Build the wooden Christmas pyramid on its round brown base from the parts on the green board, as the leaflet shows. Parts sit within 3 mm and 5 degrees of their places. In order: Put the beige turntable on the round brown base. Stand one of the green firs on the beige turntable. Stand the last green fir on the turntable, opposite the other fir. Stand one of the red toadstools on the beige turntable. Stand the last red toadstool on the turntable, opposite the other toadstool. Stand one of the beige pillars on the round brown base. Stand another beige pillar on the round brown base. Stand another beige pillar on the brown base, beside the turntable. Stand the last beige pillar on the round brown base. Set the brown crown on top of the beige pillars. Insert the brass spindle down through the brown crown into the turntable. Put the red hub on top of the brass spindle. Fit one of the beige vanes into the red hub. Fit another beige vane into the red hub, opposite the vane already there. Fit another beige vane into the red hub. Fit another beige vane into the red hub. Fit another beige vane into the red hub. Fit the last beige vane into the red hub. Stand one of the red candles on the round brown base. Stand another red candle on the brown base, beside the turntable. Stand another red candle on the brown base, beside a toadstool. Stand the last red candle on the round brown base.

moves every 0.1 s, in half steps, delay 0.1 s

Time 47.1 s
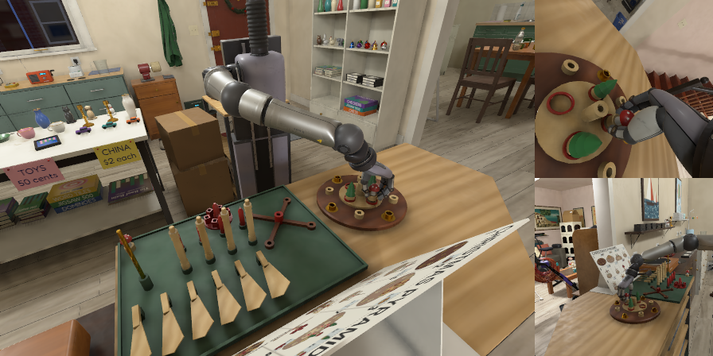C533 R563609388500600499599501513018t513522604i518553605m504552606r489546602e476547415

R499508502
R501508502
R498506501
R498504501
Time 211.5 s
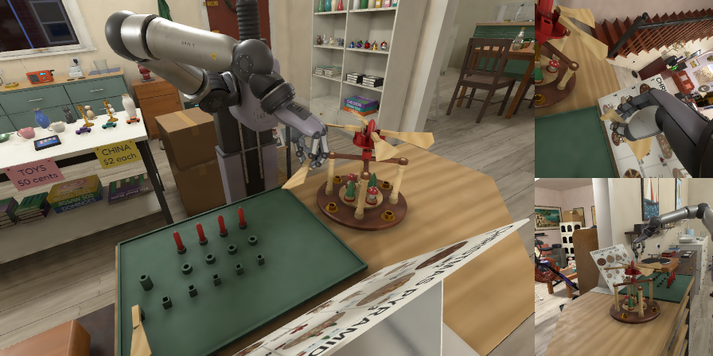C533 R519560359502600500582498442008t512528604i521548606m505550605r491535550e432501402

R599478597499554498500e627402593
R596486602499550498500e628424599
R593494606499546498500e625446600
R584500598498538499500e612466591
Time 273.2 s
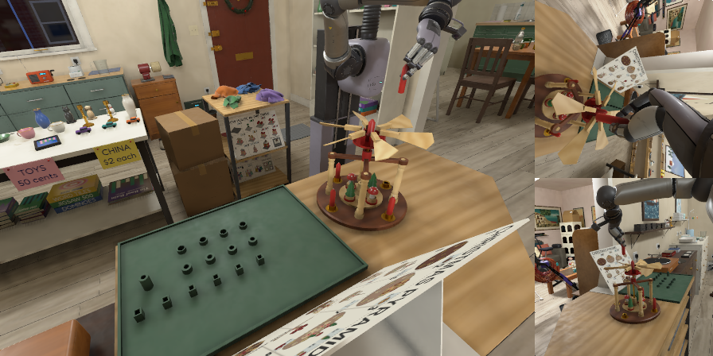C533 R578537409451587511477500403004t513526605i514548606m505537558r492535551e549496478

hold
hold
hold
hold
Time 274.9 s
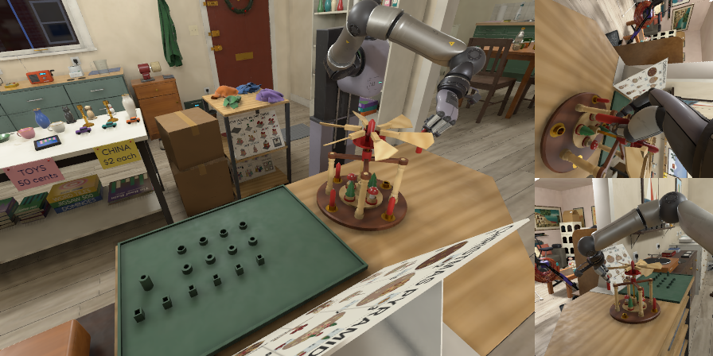C533 R594581400449585513479502402004t513526605i514548606m505537558r492535551e568512462

R459606550
R448584537t502505499
R450558520
R456538507
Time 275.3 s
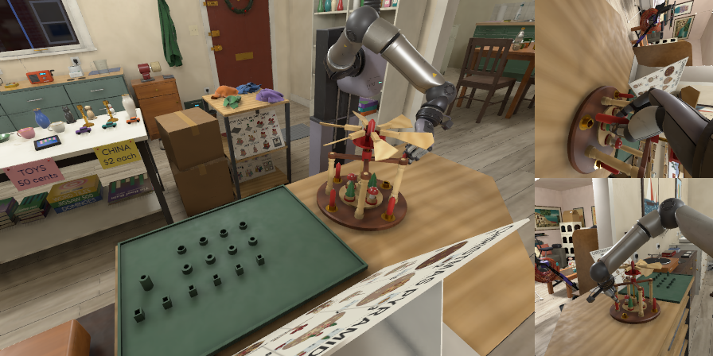C533 R587599407448585510484502401004t513526605i514548606m505537558r492535551e564514460

R468522499
R479512498
R489506499
hold
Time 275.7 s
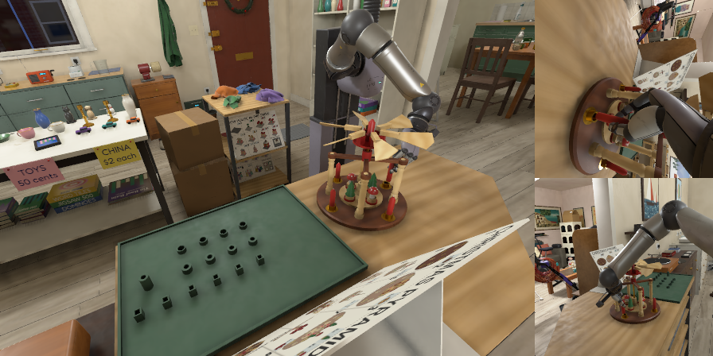C533 R582603407448585510484502401004t514526605i514548606m505537558r492535551e561515460

hold
hold
R501504502502500501500
R501506502506500500500
R501510502t499505499e493508496
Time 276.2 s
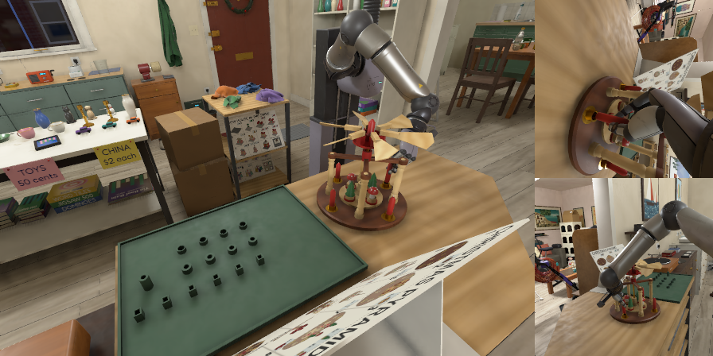C533 R581603407448585511484503401004t514526605i514548606m505537558r492535551e562516460

R501512502
R501514502
R501514502
R501516502
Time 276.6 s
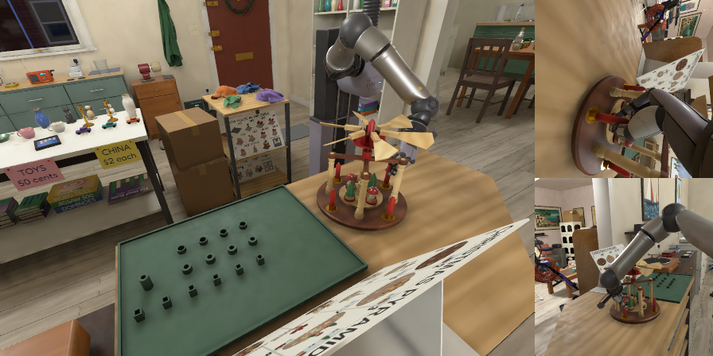C533 R581605407448585512484505401004t513526605i514548606m505537558r492535551e561517459

R501516502
R501514502
R501510502
hold
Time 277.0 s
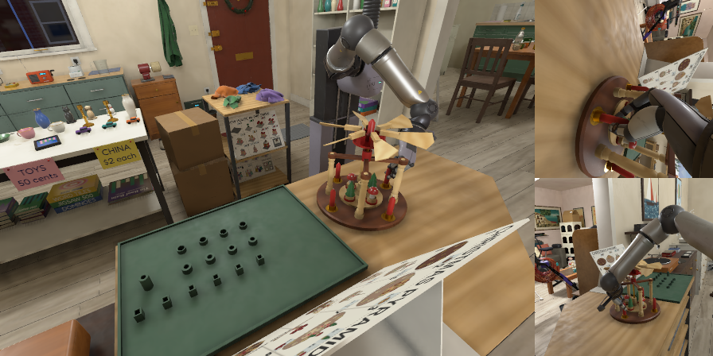C533 R581607407448584512484505401004t513526605i514548606m505537558r492535551e562518458

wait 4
R501504502
hold
hold
hold
Rt500503499i500497499
R501502502t501500500i501500500
Rt500498500i500502500
Rt500497500i500503500
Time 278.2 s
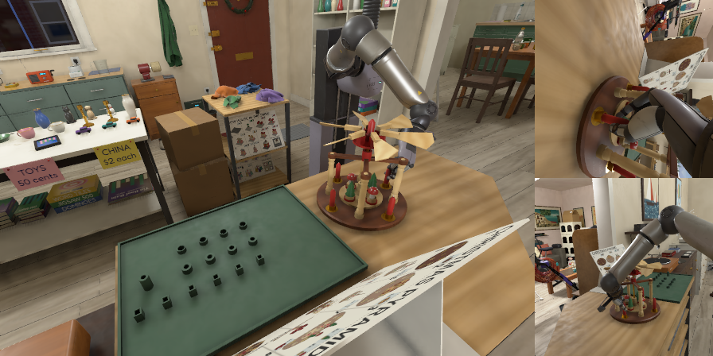C533 R581608407448584512484505401006t513525605i514549606m505537557r492535551e562519458

Rt500496500i499504500
Rt500493500i499510500m500500501r500500501
Rt500486500i499517500m500499503r500499503
Rt500486500i499517500r500499504
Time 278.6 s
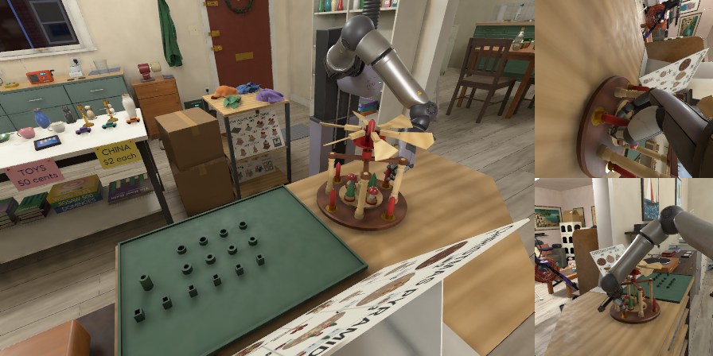C533 R581608407448584512484505401018t512517605i513559606m505537559r492535552e562519458

Rt500491500m500499503
Ri500505499m500500502
Rr500500501
Rm500501501
R507494502
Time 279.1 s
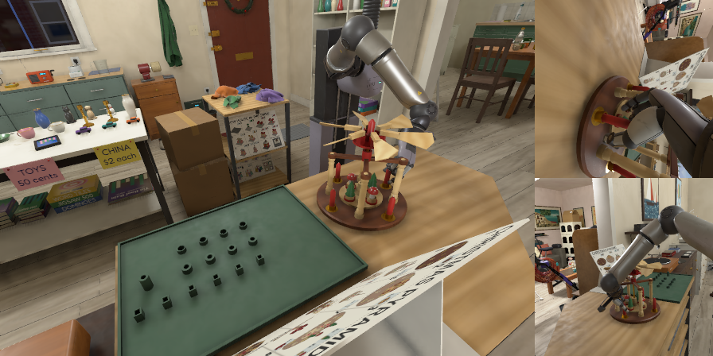C533 R581608407448584512484505401032t512508605i513570605m505536562r492534555e562519458

R520480502
R539466503
R559456501
R582464496e549498502
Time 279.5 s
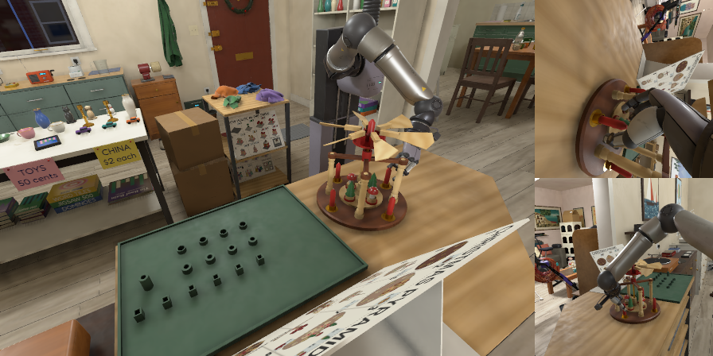C533 R587603407448585512484505401033t512508605i513570605m505537562r492534555e565517459

R606482491e572516497
R620510489e591540491
R622532490e600554492
R605542493e589558496
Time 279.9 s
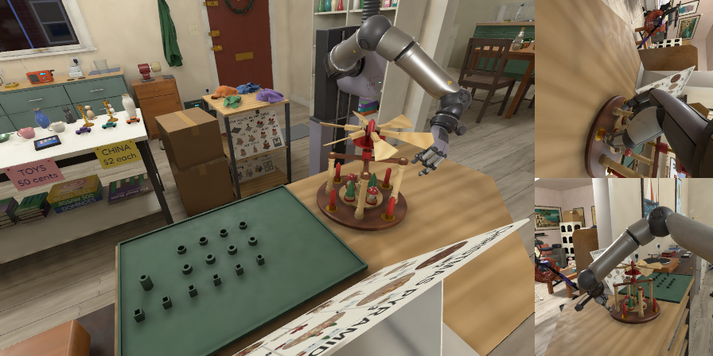C533 R606602405448584513484505401033t512508605i513570605m505537562r492534555e579522458

R580538496e571550501
R556526500e545536503
R538514501
R523508501
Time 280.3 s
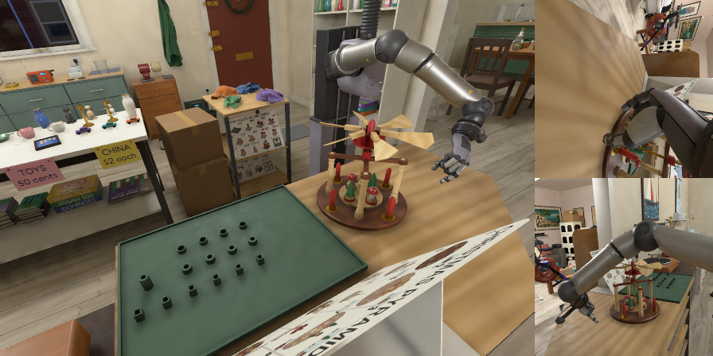C533 R617608404448584513484505401033t512508605i513570605m505537562r492534555e590530458

hold
hold
hold
hold
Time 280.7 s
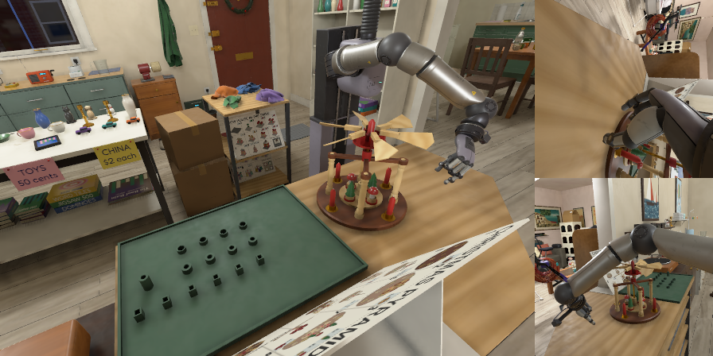C533 R619608404448584512484505401033t512508605i513570605m505537562r492534555e591531458

hold
hold
hold
R501500502
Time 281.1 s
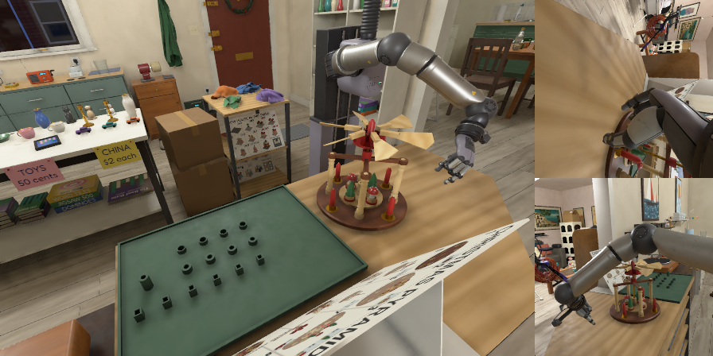C533 R619608404448584512484505401033t512508605i513570605m505537562r492534555e591531458

hold
hold
hold
hold
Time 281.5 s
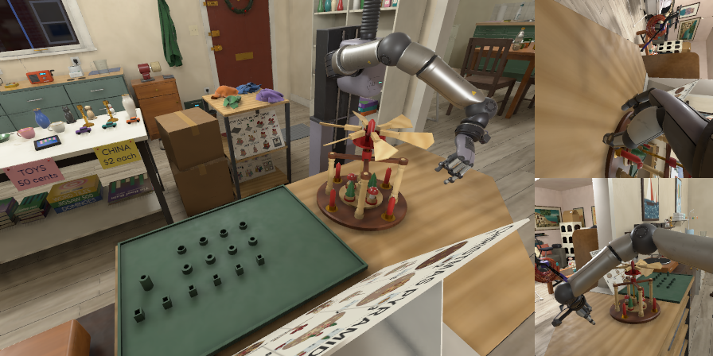C533 R619608404448584512484505401033t512508605i513570605m505537562r492534555e591531458

done
